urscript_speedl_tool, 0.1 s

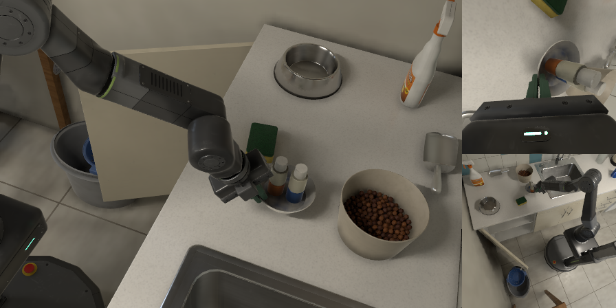R 116 838 598, 48 86 16, 81 -51 28, 3. Camera 1804, 5 76 64, 100 -7 0

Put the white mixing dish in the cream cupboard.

speedl(in_tool([0.017, 0.002, -0.072, 0.00, 0.00, 0.00]), a=5)
rq_move(255)
